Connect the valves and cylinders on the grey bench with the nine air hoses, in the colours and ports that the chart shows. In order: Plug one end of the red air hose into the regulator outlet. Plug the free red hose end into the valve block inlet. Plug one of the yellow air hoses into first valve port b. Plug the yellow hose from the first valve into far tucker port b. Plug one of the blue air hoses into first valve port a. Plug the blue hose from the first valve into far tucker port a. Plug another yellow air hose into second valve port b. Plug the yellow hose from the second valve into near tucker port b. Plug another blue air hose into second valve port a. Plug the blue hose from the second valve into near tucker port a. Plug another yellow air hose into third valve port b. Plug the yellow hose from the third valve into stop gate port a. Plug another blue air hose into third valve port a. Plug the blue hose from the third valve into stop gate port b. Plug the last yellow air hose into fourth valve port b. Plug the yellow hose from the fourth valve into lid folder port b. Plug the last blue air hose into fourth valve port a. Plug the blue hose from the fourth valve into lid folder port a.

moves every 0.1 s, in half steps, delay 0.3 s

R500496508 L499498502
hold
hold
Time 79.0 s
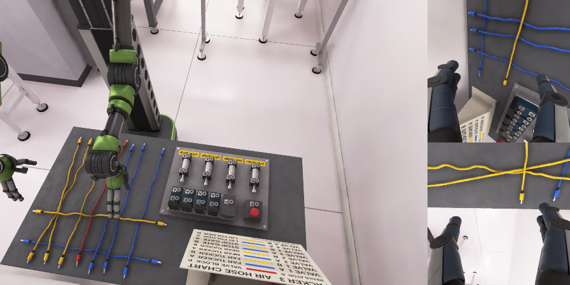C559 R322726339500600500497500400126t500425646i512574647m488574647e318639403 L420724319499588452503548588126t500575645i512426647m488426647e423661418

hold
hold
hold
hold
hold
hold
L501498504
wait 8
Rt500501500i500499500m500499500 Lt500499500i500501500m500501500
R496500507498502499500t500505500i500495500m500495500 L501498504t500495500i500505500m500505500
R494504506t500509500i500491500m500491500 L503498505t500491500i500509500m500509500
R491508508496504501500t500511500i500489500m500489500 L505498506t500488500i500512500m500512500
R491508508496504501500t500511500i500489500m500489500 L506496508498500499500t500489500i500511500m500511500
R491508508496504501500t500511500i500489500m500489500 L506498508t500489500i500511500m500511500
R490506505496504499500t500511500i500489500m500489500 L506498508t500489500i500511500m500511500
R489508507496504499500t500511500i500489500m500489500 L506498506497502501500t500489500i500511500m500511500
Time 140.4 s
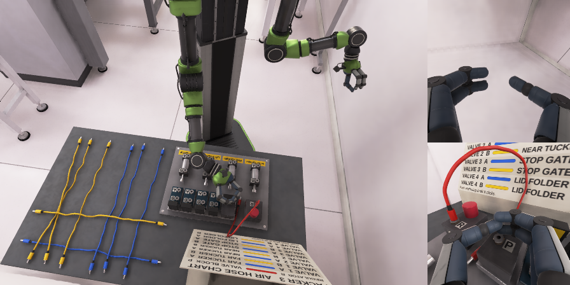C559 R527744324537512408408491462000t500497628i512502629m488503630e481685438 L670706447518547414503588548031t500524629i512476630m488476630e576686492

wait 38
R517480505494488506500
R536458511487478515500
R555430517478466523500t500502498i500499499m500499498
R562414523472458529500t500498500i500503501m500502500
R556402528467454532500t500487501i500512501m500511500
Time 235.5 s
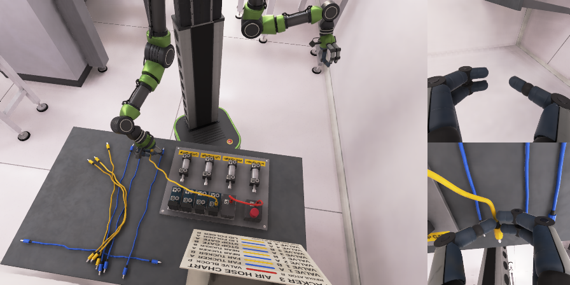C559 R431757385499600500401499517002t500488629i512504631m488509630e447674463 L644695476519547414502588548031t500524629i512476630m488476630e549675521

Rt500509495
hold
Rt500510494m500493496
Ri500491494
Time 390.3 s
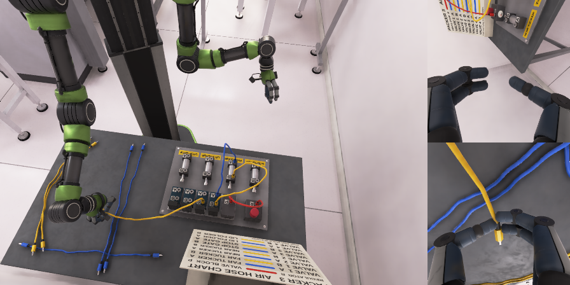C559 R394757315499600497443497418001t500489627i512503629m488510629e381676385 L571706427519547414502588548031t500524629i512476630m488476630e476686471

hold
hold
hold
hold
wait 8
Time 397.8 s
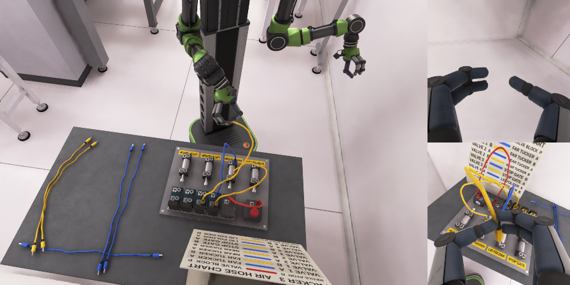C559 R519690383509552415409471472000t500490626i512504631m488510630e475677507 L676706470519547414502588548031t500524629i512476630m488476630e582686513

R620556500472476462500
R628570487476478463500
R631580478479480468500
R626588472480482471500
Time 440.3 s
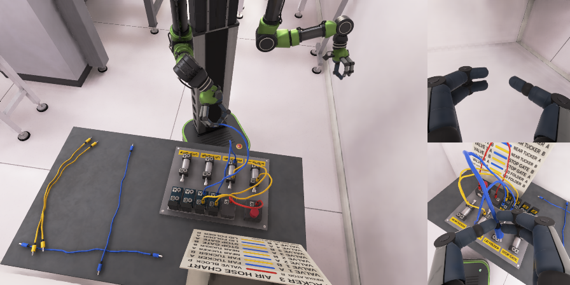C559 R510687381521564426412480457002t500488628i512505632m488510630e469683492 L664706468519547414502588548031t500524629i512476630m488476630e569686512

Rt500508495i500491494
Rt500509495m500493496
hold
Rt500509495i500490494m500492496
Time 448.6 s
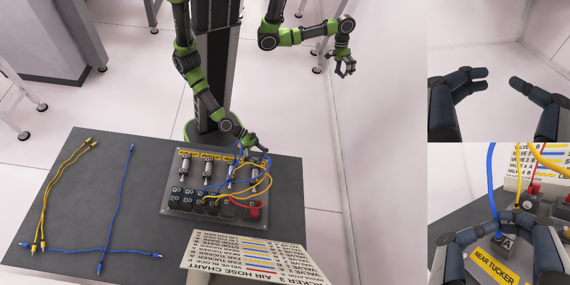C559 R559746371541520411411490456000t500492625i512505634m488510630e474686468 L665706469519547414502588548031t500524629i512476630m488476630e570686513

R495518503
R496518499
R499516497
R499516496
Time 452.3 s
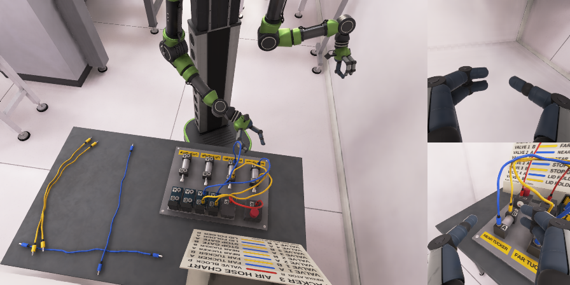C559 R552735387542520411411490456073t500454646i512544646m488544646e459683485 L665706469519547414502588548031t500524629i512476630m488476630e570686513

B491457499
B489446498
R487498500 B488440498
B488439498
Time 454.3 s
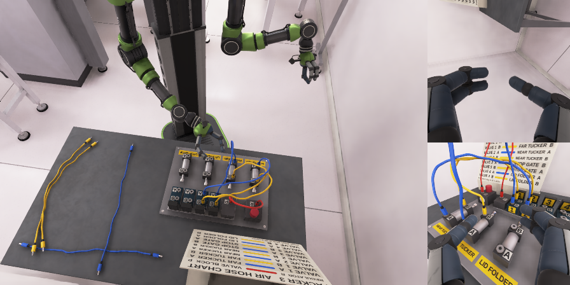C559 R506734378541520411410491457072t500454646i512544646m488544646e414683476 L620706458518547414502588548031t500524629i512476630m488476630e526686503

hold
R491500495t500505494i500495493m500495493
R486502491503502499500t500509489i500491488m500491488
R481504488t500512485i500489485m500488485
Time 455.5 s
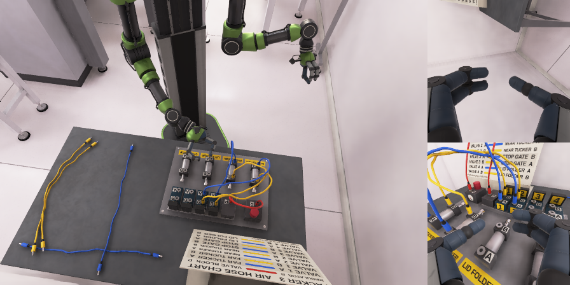C559 R492738368535528411407497463034t500474628i512525630m488526630e419684479 L620706458518547414502588548031t500524629i512476630m488476630e526686503

R350532443531524495500t500498502i500500501m500501501
R346534456534524498500
R343534466536524499500t500498501
R341534480537524497500
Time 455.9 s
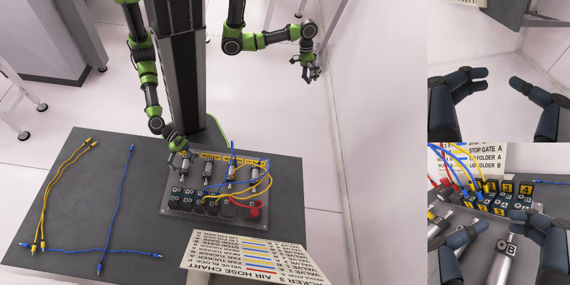C559 R470743357526540412404505474028t500477628i512523630m488523630e427684478 L620706458518547414502588548031t500524629i512476630m488476630e526686503

R340532490537524497500
R338528502539524497500
R339524513539524497500
R338518523539524497500
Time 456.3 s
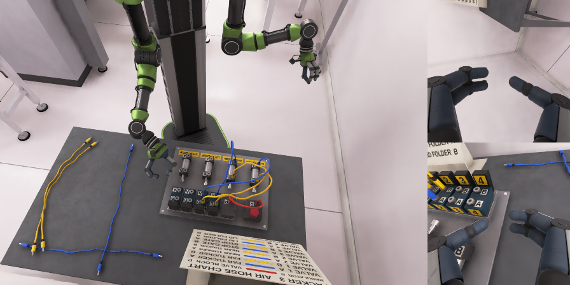C559 R444749352516557419401511488030t500476629i512523631m488523630e432685473 L620706458518547414502588548031t500524629i512476630m488476630e526686503

R341512534539524497500
R342504543538524499500
R345500552536524499500
R347494559536524499500
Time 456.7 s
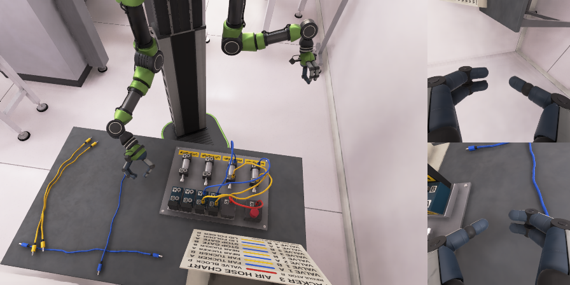C559 R418753355508572431401514502031t500476629i512523631m488523630e433686466 L620706458518547414502588548031t500524629i512476630m488476630e526686503

R351488569536524499500
R355482576536524499500
R361478582534524498500
R366476588535524496500
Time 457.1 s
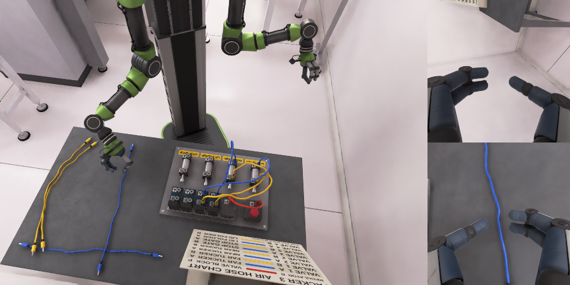C559 R394753364502584446403513518031t500475629i512523631m488523630e430686460 L620706458518547414502588548031t500524629i512476630m488476630e526686503

R368474593535524496500
R373472599537524497500
R375474604539526497500
R381478607541526496500
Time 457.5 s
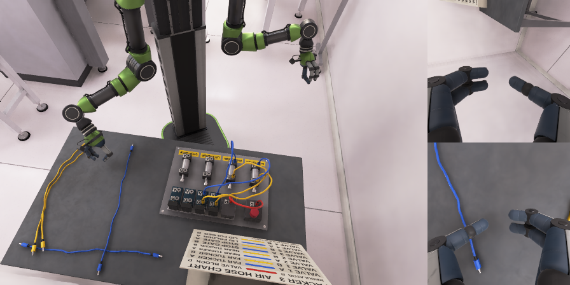C559 R372750378498593463406511533031t500475629i512523631m488523630e424686456 L620706458518547414502588548031t500524629i512476630m488476630e526686503

R389486606544528493500
R416504589540524492500
R442520564534520492500
R470524535523512495500
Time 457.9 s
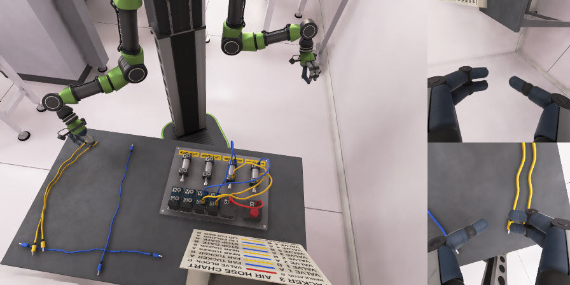C559 R352747396497599484412505548031t500475629i512523631m488523630e414685452 L620706458518547414502588548031t500524629i512476630m488476630e526686503

hold
R496504505
hold
hold
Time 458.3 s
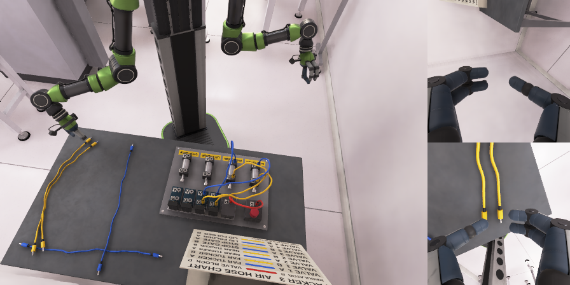C559 R344750404500600500417500556031t500475629i512523631m488523630e408683450 L620706458518547414503588548031t500524629i512476630m488476630e526686503

R501522503t500501500i500499500m500499500
R499546504500502500500t500505498i500497499m500497499
R499570504t500505500i500495500m500495500
R498576506t500501500i500499500m500499500
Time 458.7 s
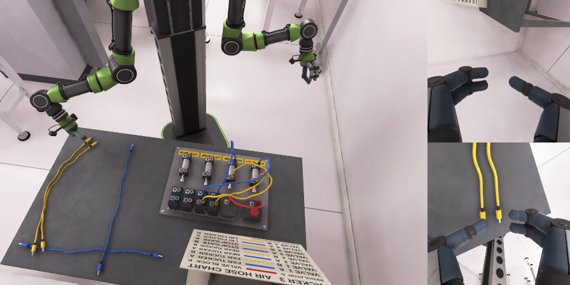C559 R345751405500600500417500556030t500476629i512523631m488523630e407683450 L620706458518547414502588548031t500524629i512476630m488476630e526686503

R499564504t500505498i500496499m500496499
R499546504t500501500i500498500m500498500
R496530505497500501500t500504498i500497499m500497499
R491518508t500507497i500495498m500495498
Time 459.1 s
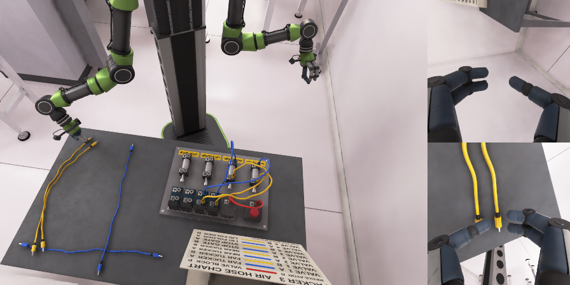C559 R344762405500600501418500557023t500479629i512520630m488520630e405682449 L620706458518547414503588548031t500524629i512476630m488476630e526686503

R486514510t500500501i500499500m500499500
R486512512t500498502i500501501m500501501
hold
R496506507t500496502
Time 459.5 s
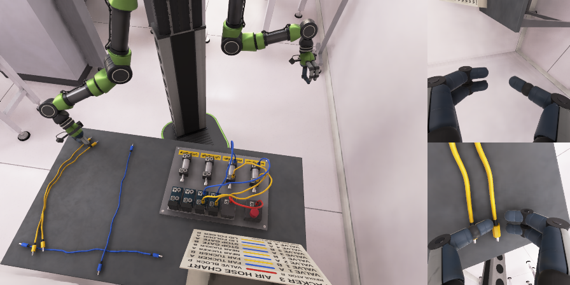C559 R343766406500600500418500557013t500485626i512515629m488516629e403682448 L620706458518547414502588548031t500524629i512476630m488476630e526686503

Rt500498501
Rt500503501i500496501m500496501
Rt500504501
Ri500495500m500495500
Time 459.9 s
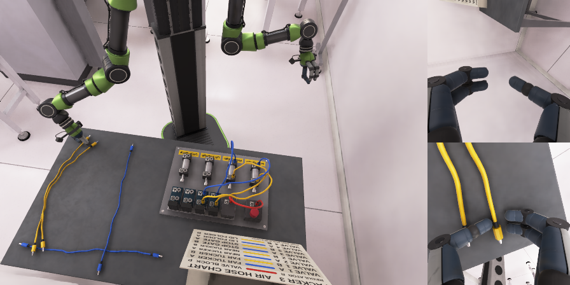C559 R342768407500600500418500557020t500481629i512518630m488518630e402681448 L620706458518547414503588548031t500524629i512476630m488476630e526686503

Rt500505501i500495500m500495500
Rt500505501i500494500m500495500
Rt500505500i500495500m500495500
Rt500499500i500495500m500500499
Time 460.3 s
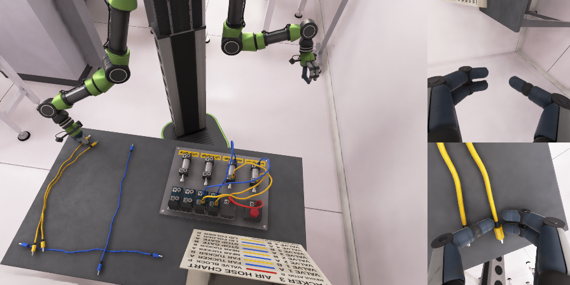C559 R342767407500600499418500557010t500485629i512513631m488513631e402681448 L620706458518547414502588548031t500524629i512476630m488476630e526686503

Ri500494499m500501499
hold
Ri500494499
R502500501i500494500
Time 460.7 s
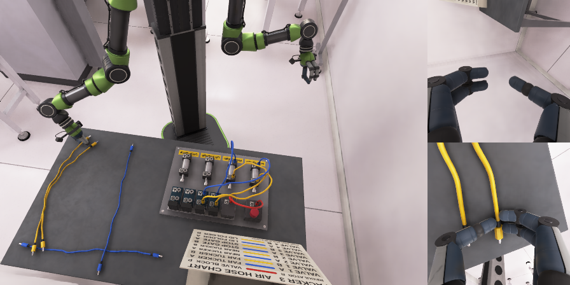C559 R342767407500600500418500557006t500487629i512508631m488512631e402681448 L620706458518547414502588548031t500524629i512476630m488476630e526686503

Ri500497499
R502498501t500506497i500496497m500495498
R502492501t500512492i500492493m500490495
R502484501t500516489i500488491m500487493
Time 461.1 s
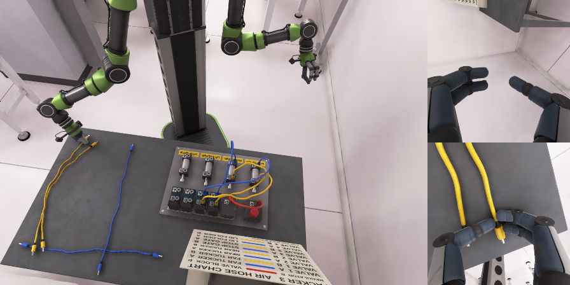C559 R342767407500600500418500557006t500486629i512504632m488513631e402681448 L620706458518547414503588548031t500524629i512476630m488476630e526686503

R500468500
R501456503i500489493
R499446502
R501446503
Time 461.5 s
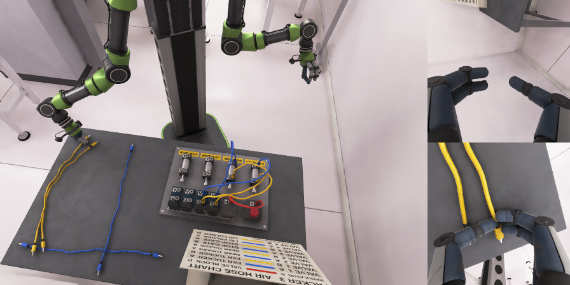C559 R342765407500600500418500557001t500489628i512504630m488509629e403681449 L620706458518547414503588548031t500524629i512476630m488476630e526686503

R500460500
R502478501
hold
Rt500513492
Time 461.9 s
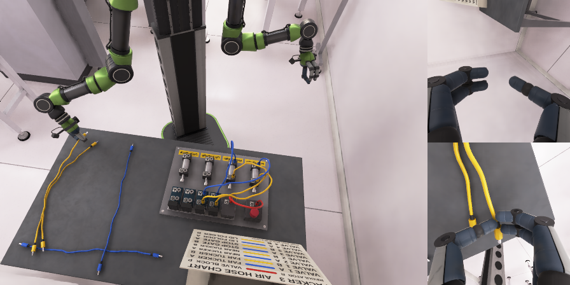C559 R342757407499600500418500557000t500489627i512504630m488509629e405682450 L620706458518547414503588548031t500524629i512476630m488476630e526686503

hold
hold
Ri500488492
hold
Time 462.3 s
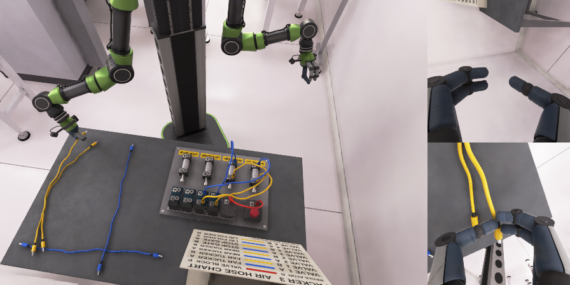C559 R342757407500600500418500557000t500490627i512504631m488509629e405682450 L620706458518547414503588548031t500524629i512476630m488476630e526686503

hold
hold
hold
hold
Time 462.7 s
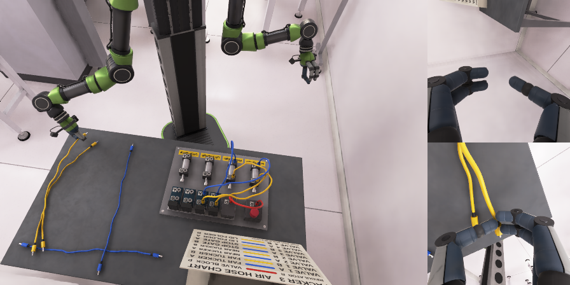C559 R342756407500600500418500557000t500490627i512504631m488509629e405682450 L620706458518547414503588548031t500524629i512476630m488476630e526686503

hold
R499522502
R499546502501502498500
R499558502
R499554502m500491495
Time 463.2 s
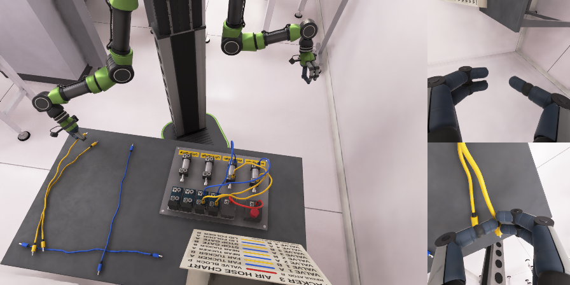C559 R342756407500600500418500557000t500490627i512504631m488509629e405682450 L620706458518547414503588548031t500524629i512476630m488476630e526686503

R499534502t500507495i500495495m500496497
Rt500496500i500508498m500506500
Rt500488502i500515499m500512501
Rt500485503i500517499m500514502
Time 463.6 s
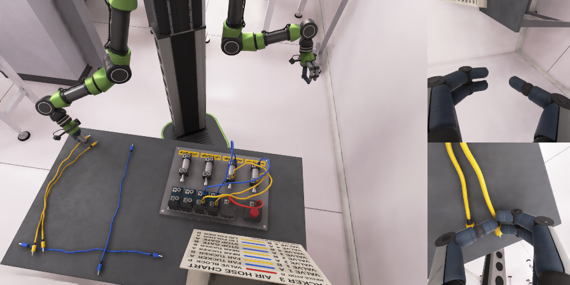C559 R342765407501600500418501557000t500490627i512504631m488509629e402681448 L620706458518547414503588548031t500524629i512476630m488476630e526686503

Rt500489503m500510502
Ri500507501
Rm500501500
Rt500496500i500505501m500504500
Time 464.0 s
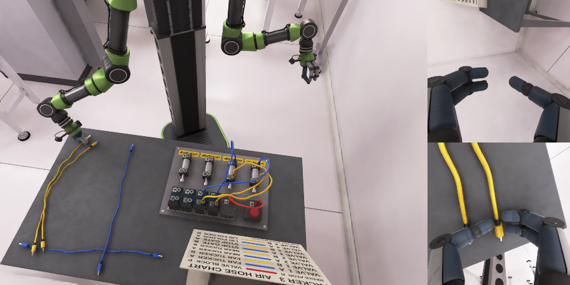C559 R342766407501600500418500557023t500479629i512518630m488520630e402681448 L620706458518547414503588548031t500524629i512476630m488476630e526686503

Rt500492500i500508500m500507500
Rt500493500m500507500
hold
hold
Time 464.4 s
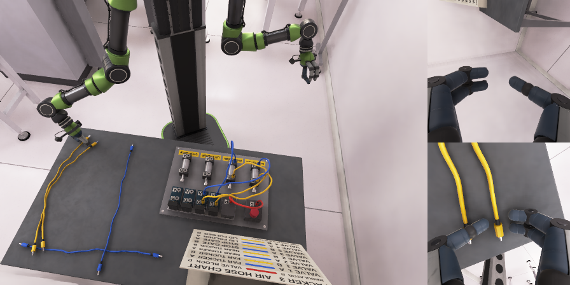C559 R342766407501600500418500557032t500475630i512524631m488524631e402681448 L620706458518547414503588548031t500524629i512476630m488476630e526686503

hold
R499496502
R499476502
R499448502
R500418500499502502500
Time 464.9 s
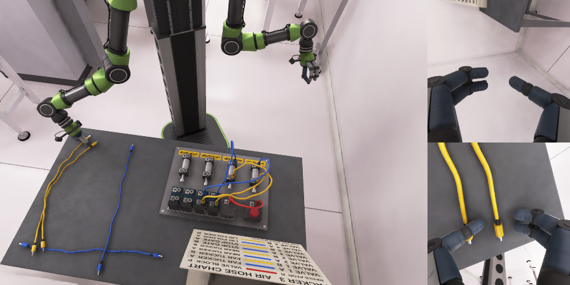C559 R342766407501600500418500557044t500469630i512530631m488530631e402681448 L620706458518547414503588548031t500524629i512476630m488476630e526686503

R502402501499504502500
R502420501
hold
R499482502501502498500
